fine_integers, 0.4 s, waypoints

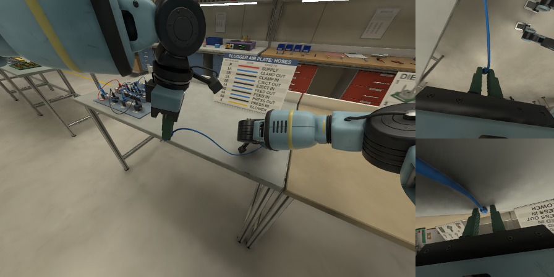R 673 -286 15, 44 -69 -58, 85 53 0, 23. L 480 93 217, 0 25 -97, -100 1 0, 12. Base. Head -1 41. Camera 213 -1 426, 76 -1 -65, -1 -100 0
67267,-28569,1511,10887,19649,-5555,2298,47991,9273,21747,-20790,20939,2730,1188,0,0,0,-139,7113

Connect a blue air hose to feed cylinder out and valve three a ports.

67270,-28559,1119,10866,19672,-5623,0,48013,9238,21738,-20789,20940,2729,0,11,-10,-2,-140,7111
